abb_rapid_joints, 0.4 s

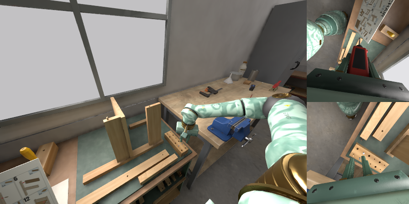R joints 94 77 -114 111 -122 79 -121, 378 -407 137, -1 0 -100, 70 71 0, 22. L joints 117 53 -72 90 -122 143 93, 450 280 527, 6 -27 -96, 98 20 0, 42. Torso joints 367. Base. Head -31 32. Camera 133 -46 655, 73 -44 -53, -51 -86 0
T_ROB_R: MoveAbsJ [94.2,77.1,-113.7,111.4,-122.3,79.4,-121.5], vmax, fine, tool0;
T_ROB_R: g_MoveTo 22.0;
T_ROB_L: MoveAbsJ [116.5,53.4,-72.2,89.7,-121.7,143.1,92.8], vmax, fine, tool0;
T_ROB_L: g_MoveTo 41.8;
Set_torso [366.9];
Set_base [0.0,0.0,0.0];
Set_head [-30.9,32.1];

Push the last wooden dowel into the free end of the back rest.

T_ROB_R: MoveAbsJ [90.6,78.5,-114.6,109.0,-122.1,73.8,-121.4], vmax, fine, tool0;
T_ROB_L: MoveAbsJ [116.6,53.3,-72.2,89.6,-121.7,143.1,92.7], vmax, fine, tool0;
T_ROB_L: g_MoveTo 31.9;
